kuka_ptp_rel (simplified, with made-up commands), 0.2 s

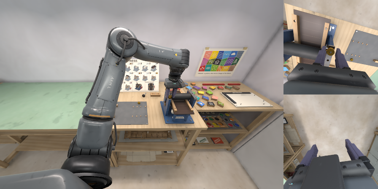R joints -18 139 35 110 -79 45 138, 420 -330 260, 0 0 -100, 0 -100 0, 94. L joints -17 141 -9 86 -58 49 -168, 428 589 202, 0 0 -100, -100 5 0, 32. Torso joints 558. Base. Head 83 36. Camera 171 87 602, 10 80 -59, 99 -12 0

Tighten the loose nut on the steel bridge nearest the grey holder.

R: PTP_REL {A1 0.00, A2 -0.02, A3 0.02, A4 0.05, A5 0.01, A6 0.00, A7 0.04}
